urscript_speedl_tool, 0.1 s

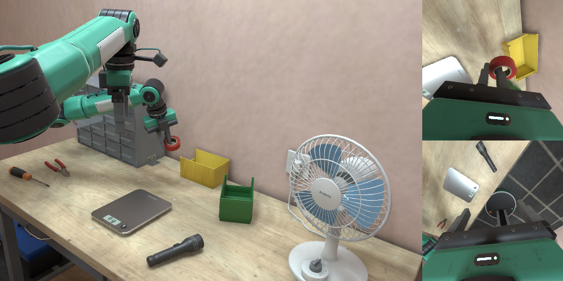R -194 304 845, 0 100 0, 13 0 -99, 110. L -140 546 1278, 20 97 15, 89 -24 39, 17. Camera 713, 2 38 92, 100 -4 0

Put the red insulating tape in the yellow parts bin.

speedl(in_tool([0.000, -0.001, 0.000, 0.00, 0.00, 0.00]), a=5) # right
rq_move(0) # right
speedl(in_tool([0.020, 0.155, 0.080, 0.06, 0.15, 1.09]), a=5) # left
rq_move(255) # left
